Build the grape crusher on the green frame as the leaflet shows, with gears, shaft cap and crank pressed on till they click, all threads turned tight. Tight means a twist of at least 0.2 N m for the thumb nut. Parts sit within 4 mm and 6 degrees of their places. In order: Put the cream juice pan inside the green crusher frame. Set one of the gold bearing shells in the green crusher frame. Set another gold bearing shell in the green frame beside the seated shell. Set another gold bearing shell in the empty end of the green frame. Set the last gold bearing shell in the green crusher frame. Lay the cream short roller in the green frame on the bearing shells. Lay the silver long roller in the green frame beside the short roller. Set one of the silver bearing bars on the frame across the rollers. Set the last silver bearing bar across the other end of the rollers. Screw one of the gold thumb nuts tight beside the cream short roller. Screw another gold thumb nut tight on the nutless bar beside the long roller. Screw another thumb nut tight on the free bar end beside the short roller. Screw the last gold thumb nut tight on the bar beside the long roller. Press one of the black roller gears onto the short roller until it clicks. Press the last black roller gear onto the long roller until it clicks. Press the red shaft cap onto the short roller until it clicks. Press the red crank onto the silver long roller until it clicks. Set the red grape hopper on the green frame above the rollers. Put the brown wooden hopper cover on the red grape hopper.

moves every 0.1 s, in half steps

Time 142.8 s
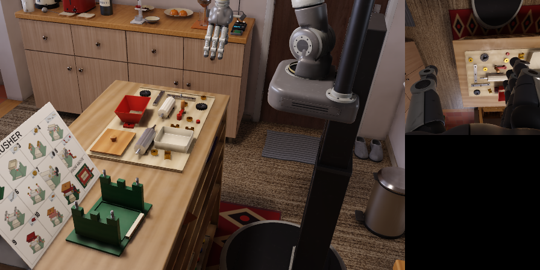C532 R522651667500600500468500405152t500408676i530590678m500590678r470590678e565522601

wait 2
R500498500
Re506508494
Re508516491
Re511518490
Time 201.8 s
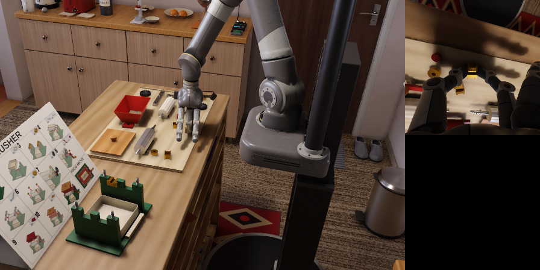C532 R493713600499600495494495400018t500478676i530623658m500519679r470625657e540560582

Rt500518492i500495504m500472486r500493506
Rt500520491i500492506m500470485r500493506
Rt500521491i500494505m500470485r500492506
Rt500520492i500496503r500492506
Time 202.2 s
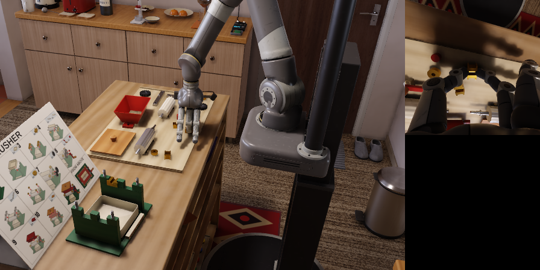C532 R493713600499600494494494400014t500479675i530612667m500516677r470618663e540560582

Ri500498501r500492506
R500498500r500492505
R500494500i500498501r500492505
R500488500i500495503r500493504
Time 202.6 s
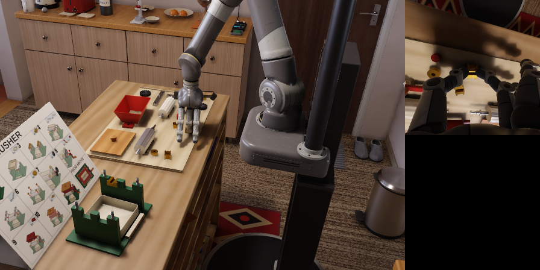C532 R493713600500600494494494400013t500480675i530608670m500516677r470606671e541560582

R500482500i500494503r500493504
R501480498
R498482499i500496502r500495502
R500488500i500495503
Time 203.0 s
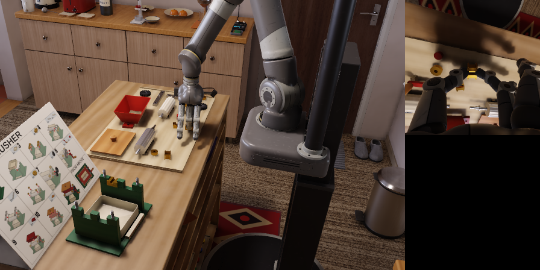C532 R493709600499600494494494400013t500480675i530602673m500516677r470599674e543558579

Ri500494503r500497501
R500500500i500496502r500497501
hold
R498496499i500498500r500498501
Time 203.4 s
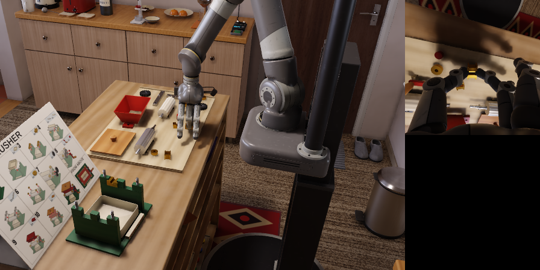C532 R493708600500600494494494400013t500480675i530597676m500516677r470596676e543558579

R497474494
R492450482500502500500
R484438456500504500500
R472438430500504500500
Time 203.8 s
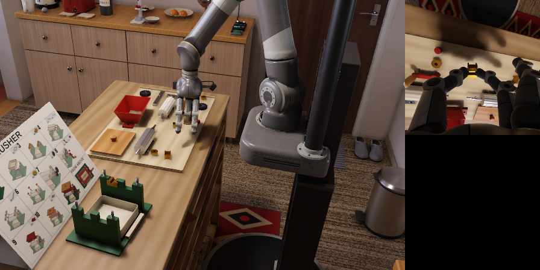C532 R491699595499600494493494400013t500480675i530595676m500516677r470595676e548554571

R467446415500506500500
R463456409498506499500
R462464408498506499500
R462468408500506500500
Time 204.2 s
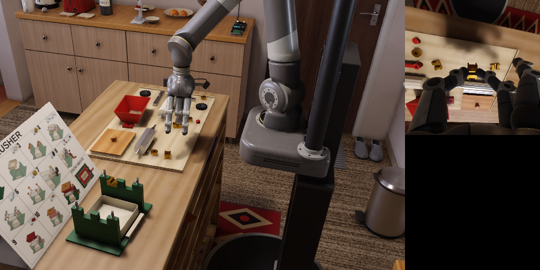C532 R483689575499600495488494401013t500480675i530595676m500516677r470595676e553551559

R462472403500506500500
R462476403497508501500
R459480404497508501500
R460480402497506501500
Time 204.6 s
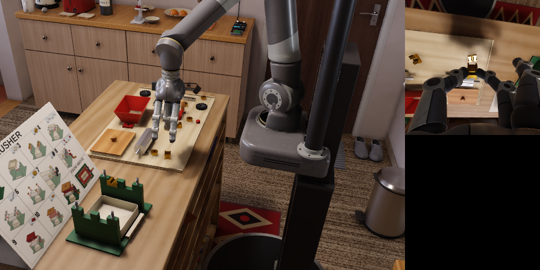C532 R475683553499600495482495402013t500480675i530595676m500516677r470595676e552551554

R461482400499506502500
R460484402500508500500
R459486404498508499500
R460488402497506501500
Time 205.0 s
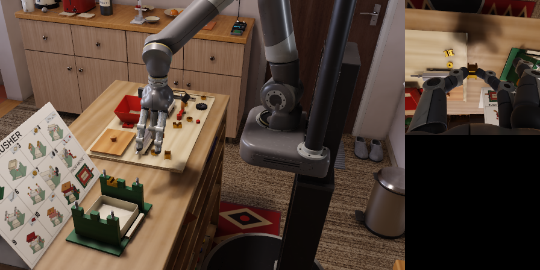C532 R467679531499600495477495403013t500480675i530595676m500516677r470595676e545552554

R461490400499506502500
R461492400499506502500
R459494401499506502500
R460496402499506502500
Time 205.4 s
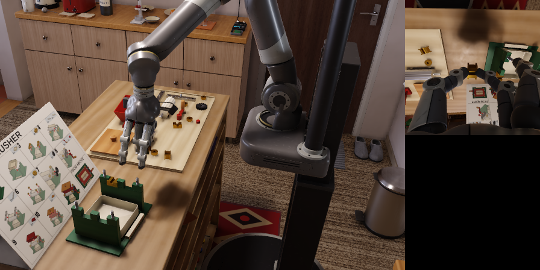C532 R458678508498600495472495404013t500480675i530595676m500516677r470595676e533556551

R460502402499506502500e435528485
R462508408
R472514430497502501500
R483518455497502501500
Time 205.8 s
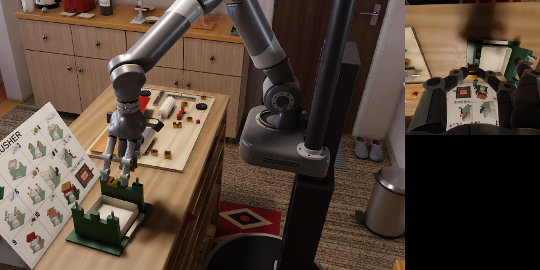C532 R451679490498600496469495405013t500480675i530595676m500516677r470595676e519563546

R493512477
hold
R499498502499500502500
hold
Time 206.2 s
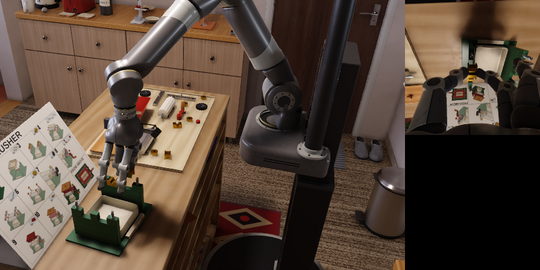C532 R450681485498600495468494405013t500480675i530595676m500516677r470595676e517564545

R501502503
R501518503
R501534503
R499536502
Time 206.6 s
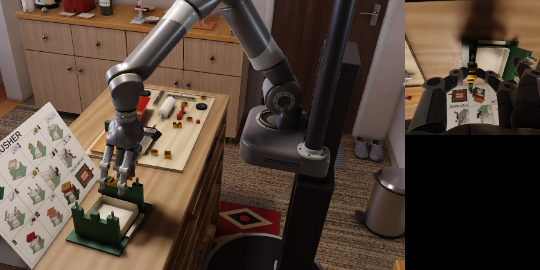C532 R450685486498600495468494405013t500480675i530595676m500516677r470595676e515565545

R500530500
R502524501
R502524501
R499530502
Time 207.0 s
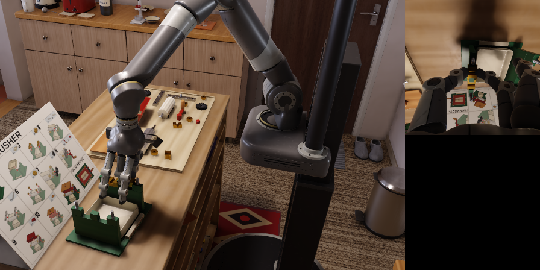C532 R450690486497600495468494405013t500480675i530595676m500516677r470595676e513567544

R494530503
hold
R494528503
hold
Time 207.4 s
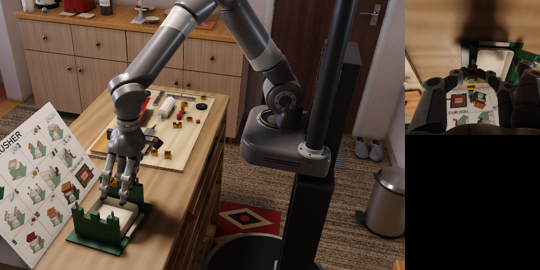C532 R450691486497600495469494405013t500480675i530595676m500516676r470595676e513567544

hold
R494516503
R494506503
R494496503
R495486504
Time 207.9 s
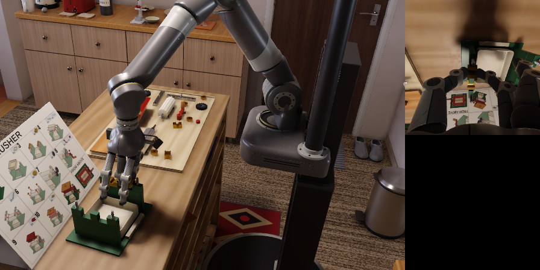C532 R450690486497600495468494405013t500480675i530595676m500516677r470595676e514567544

R496480502
R500478500
R501486498
R500494500
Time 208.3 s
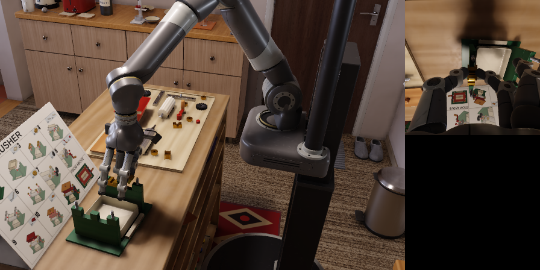C532 R450686486497600495468494405013t500480675i530595676m500516677r470595676e515566545

hold
hold
R500506500503500495500
R498514499505500491500
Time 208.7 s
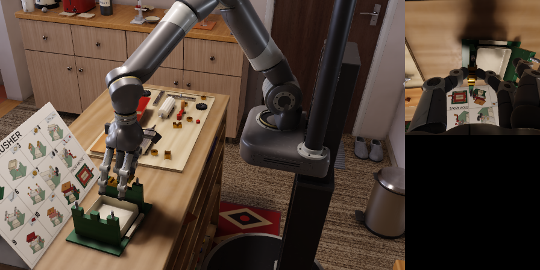C532 R450686486499600496468496405013t500480675i530595676m500516677r470595676e514566545

R497522498504500493500
R498524499
R499524502
R498526503
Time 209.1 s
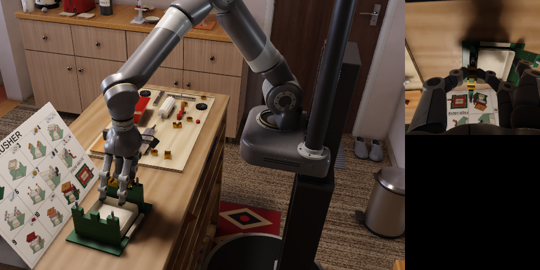C532 R450690486502600497468498405013t500480675i530595676m500516677r470595676e510569543

R496524502
hold
hold
hold
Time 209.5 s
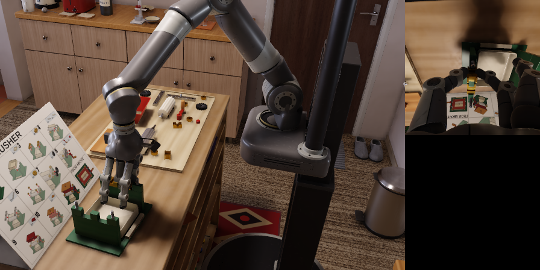C532 R450693485502600497468498405013t500480675i530595676m500516677r470595676e510570543

Rt500510496m500485494
Rt500501500m500499500
Rt500498500m500501500
Rt500497500m500502500
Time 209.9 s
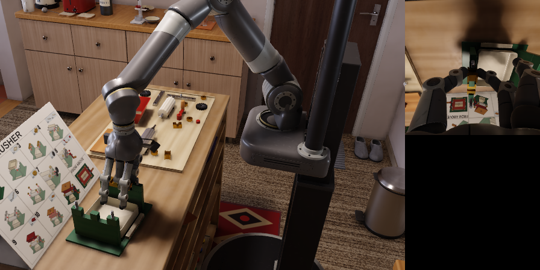C532 R450693486502600498468498405017t500478676i530595676m500519678r470595676e509570543

Rt500497499m500502499
Rt500496500i500508496m500504500r500509496
Rt500495500i500516491m500505500r500519490
Rt500497501i500517491m500505501r500522486
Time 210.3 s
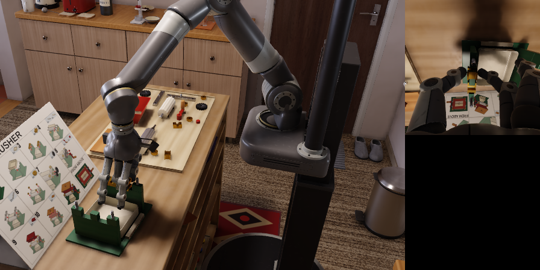C532 R449693486502600497468498405026t500474675i530602672m500523677r470604672e509570543

Ri500519488m500503501r500518487
Ri500514490r500512491
Ri500509492r500507494
Ri500505496r500504497
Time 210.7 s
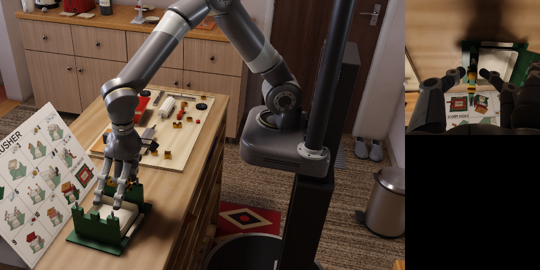C532 R449693486502600497468498405030t500472676i530621660m500526678r470622659e509570543

Ri500503497r500502498
R502500501502500508500
R503502499507498520500
R506502497509498528500
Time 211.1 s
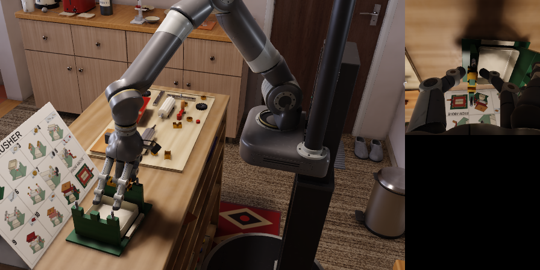C532 R449694486495600500469498405030t500472676i530624657m500526678r470624657e512568541

R508502498510500534500
R507502500510500538500
R507502500510498538500
R508502498513498538500
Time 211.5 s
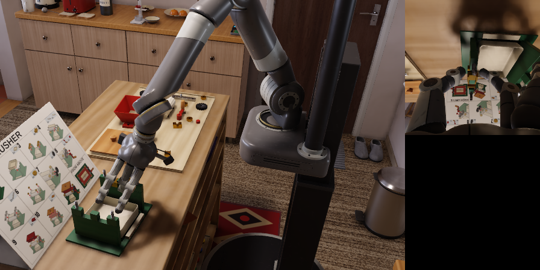C532 R450694486468595506470496405030t500472676i530624657m500526678r470624657e523562533

R506502497513500538500
R505504499510500538500
R507504500510498538500
R505504499511498537500
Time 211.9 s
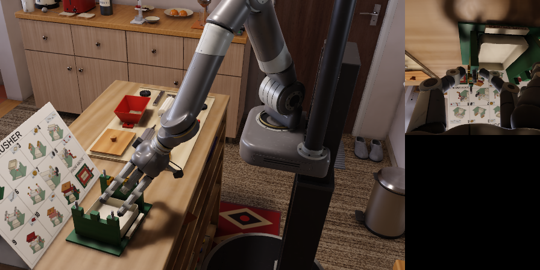C532 R451695486443581512472495404030t500472676i530624657m500526678r470624657e531561522

R504504498509500531500
R501502498507500523500
R500500500
hold
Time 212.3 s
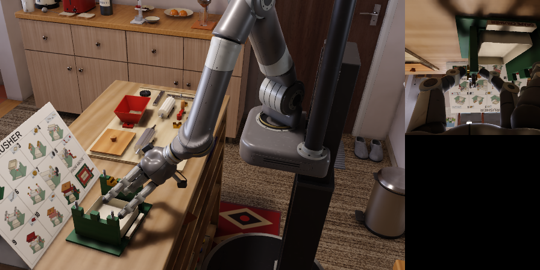C532 R451695485431570516473495404030t500472676i530624657m500526678r470624657e532563516

hold
hold
R501500498t500506500m500495500
hold
Rt500506500m500494500
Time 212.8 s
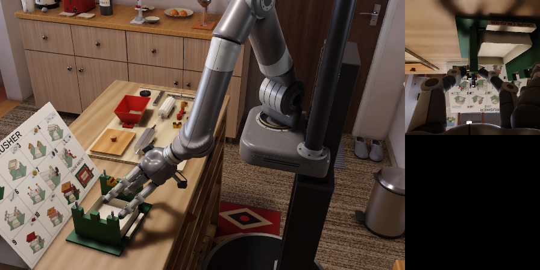C532 R451695485431570516473495404024t500476676i530624657m500523678r470624657e532563516

Rt500506500m500494500
Rt500501500m500494500
Rt500502499m500498499
Rt500509497i500497503m500487495r500497503
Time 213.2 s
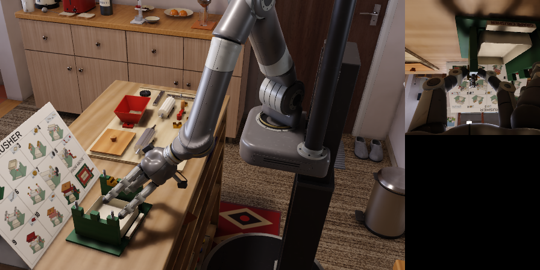C532 R451695485431570516473495404018t500478676i530624657m500519679r470624657e532563516

R500500500t500517493i500495505m500477489r500493506
R500496500t500522490i500493506m500469484r500493506
R500492500i500492506m500470485r500492506
R500486500t500521491i500492506r500492506
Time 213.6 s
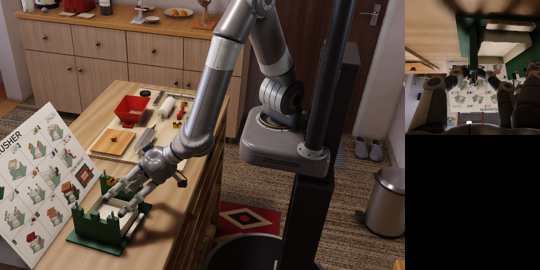C532 R451694485431570516473495404014t500480675i530616664m500517677r470616664e532562516

R500482500i500492506r500492506
R500482500i500492505r500492505
R500482500i500492505r500492505
Ri500492505r500492505
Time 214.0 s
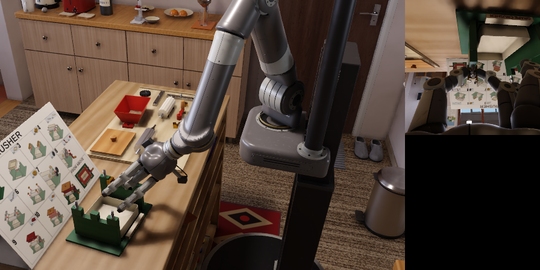C532 R451691485431570516473495404013t500480675i530607670m500517677r470607670e534561518

R500496500i500492505r500492505
Ri500493504r500494503
hold
R502496501
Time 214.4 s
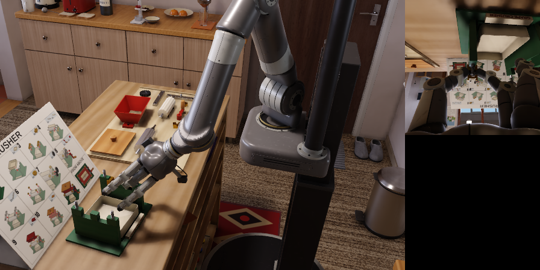C532 R451690485431570516473495404013t500480675i530599675m500517677r470599675e535560518

R502482501i500498501r500497501
R500466500
R500452500r500497501
R502446501
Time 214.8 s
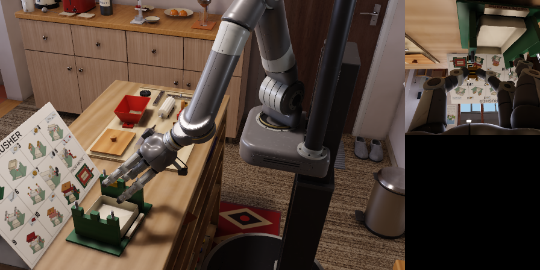C532 R451683485431570516473495404013t500480675i530598675m500517677r470596676e539558522

R500448500
R500454500502498501500
R499474502510492499500
R499492502519482495500
